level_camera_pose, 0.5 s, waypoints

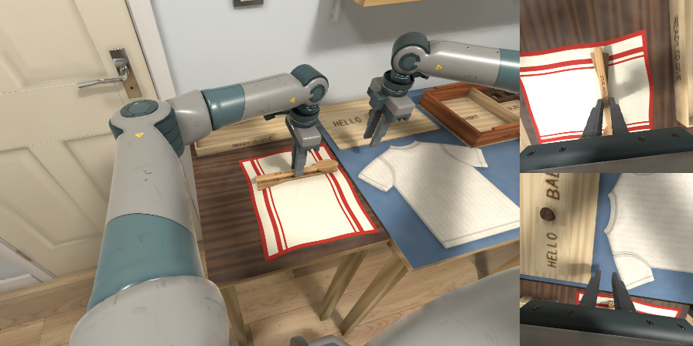R 319 518 613, -2 100 8, 23 8 -97, 26. L 96 557 532, 0 100 0, -23 0 97, 16. Base. Camera 598, -1 73 68, 100 2 0
R580630403498600508523508403026 L524639383500600500477500597016 B500500500

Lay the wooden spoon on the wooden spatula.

L524642383501600500477500597000
